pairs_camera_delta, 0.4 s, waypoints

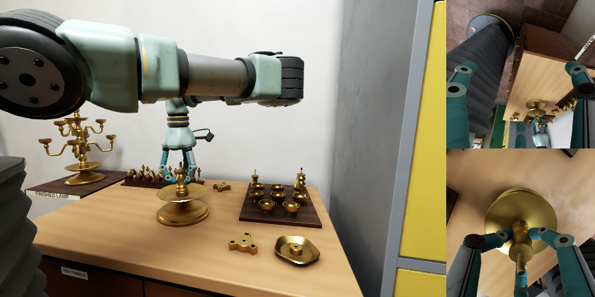R -120 86 611, 2 99 17, -18 17 -97, 27, tips 0 -21 146, 20 10 146, -18 12 146. L -633 -26 478, 33 93 16, -46 1 89, 142, tips 0 82 147, 71 -41 147, -71 -41 147. Base. Camera 1198, -2 -98 -18

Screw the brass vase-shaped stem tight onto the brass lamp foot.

R: position x=-1 y=+0 z=+0 rotation rx=+0.2 ry=+12.5 rz=+2.2 grip=-15 thumb thumb_x=+0 thumb_y=+23 thumb_z=-12 index index_x=-30 index_y=-14 index_z=-19 middle middle_x=+24 middle_y=-19 middle_z=-17 | L: position x=+0 y=+0 z=+0 rotation rx=+0.0 ry=+0.0 rz=+0.0 | base forward=+0 left=+0 turn_left=+0.0
